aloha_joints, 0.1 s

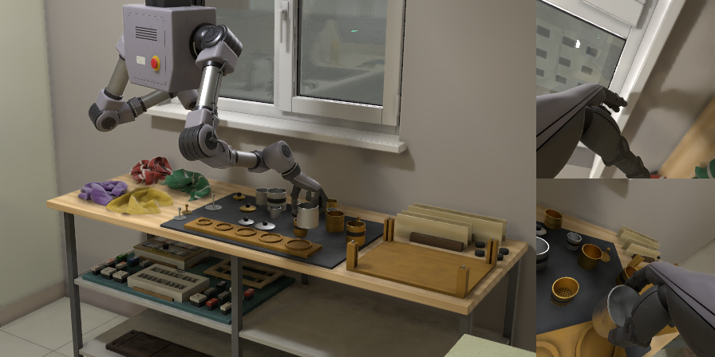R joints -44 24 119 -13 -46 53, 249 -396 140, 0 0 -100, 90 -43 1, 64, tips 14 9 124, 24 88 126, 5 87 125, -12 42 56, -28 39 51. L joints -22 24 139 155 72 -163, 380 337 285, 21 55 -81, -94 -10 -31, 96, tips 15 12 123, 26 -105 124, 5 -106 125, -16 -106 122, -40 -102 103. Torso joints 646. Base. Camera -1451 -2158 970, 63 72 -28, 76 -65 1
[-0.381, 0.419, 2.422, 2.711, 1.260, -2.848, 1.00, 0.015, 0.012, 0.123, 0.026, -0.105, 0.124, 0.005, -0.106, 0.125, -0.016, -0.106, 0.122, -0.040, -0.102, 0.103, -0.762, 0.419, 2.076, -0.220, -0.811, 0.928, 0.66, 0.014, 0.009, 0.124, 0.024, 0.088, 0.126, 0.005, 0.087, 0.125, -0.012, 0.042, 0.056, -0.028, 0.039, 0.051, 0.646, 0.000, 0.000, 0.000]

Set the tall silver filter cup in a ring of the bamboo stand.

[-0.381, 0.416, 2.421, 2.708, 1.259, -2.850, 1.00, 0.015, 0.012, 0.123, 0.026, -0.105, 0.124, 0.005, -0.106, 0.125, -0.016, -0.106, 0.122, -0.040, -0.102, 0.103, -0.830, 0.386, 1.997, -0.331, -0.705, 1.053, 0.51, 0.017, 0.034, 0.121, 0.023, 0.075, 0.125, 0.005, 0.074, 0.123, -0.012, 0.042, 0.056, -0.027, 0.039, 0.052, 0.646, 0.000, 0.000, 0.000]
